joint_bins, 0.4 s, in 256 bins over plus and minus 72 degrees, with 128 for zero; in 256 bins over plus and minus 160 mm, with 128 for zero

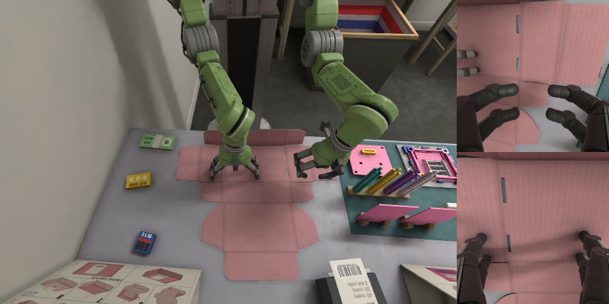R joints -17 4 38 52 142 114 70, 521 -64 15, 1 0 -100, 1 100 0, 126, tips 19 -74 147, 18 74 147, -18 74 147, -18 -74 146. L joints 1 17 20 67 143 133 42, 559 160 70, -1 -19 -98, 1 98 -19, 36, tips 18 26 131, 18 -26 131, -18 -26 131, -18 26 131. Torso joints 743. Base. Camera 864 -86 661, -55 1 -84, 3 100 -1

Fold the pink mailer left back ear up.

128 128 128 128 128 128 128 238 128 129 128 128 128 128 128 128 127 128 128 128 128 136 121 120 135 116 134 72 128 128 128 128 128 128 128 128 128 128 128 128 128 128 128 128
